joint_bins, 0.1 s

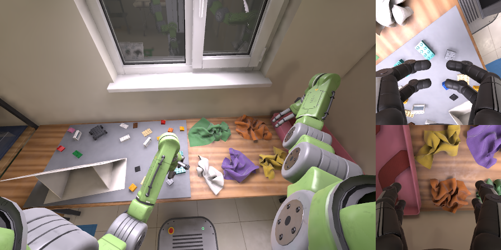R joints 38 70 -19 53 132 131 4, 564 -582 274, 0 0 -100, 0 100 0, 126, tips 18 -74 147, 18 74 147, -18 74 147, -18 -74 147. L joints -25 -23 48 85 56 -142 47, 387 53 149, 0 0 -100, -83 56 0, 23, tips 18 19 131, 18 -20 130, -18 -20 130, -18 19 130. Torso joints 816. Base. Camera 108 -6 876, 61 -3 -79, -5 -100 0

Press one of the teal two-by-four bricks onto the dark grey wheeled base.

128 128 128 128 128 128 128 255 128 128 128 128 128 128 128 128 128 128 128 128 127 133 121 122 118 141 138 46 128 128 128 128 128 128 128 128 128 128 128 128 128 128 128 128
